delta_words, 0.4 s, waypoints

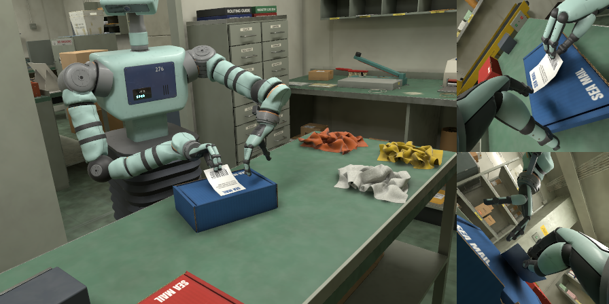R -59 397 1035, 38 57 -73, 37 -81 -45, 0, tips 13 34 104, 17 44 104, 4 42 105. L 57 386 1019, 10 99 6, 68 -11 72, 81, tips 13 10 103, 17 -85 105, 3 -89 105. Base. Camera 510, -2 32 95, 100 7 0

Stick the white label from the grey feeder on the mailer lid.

R left 1 down 15 away 4 tipaway 0t499506498i500496498m499497499 L right 1 away 1 tipaway 0t500500500i500496499m500500500 B500500500
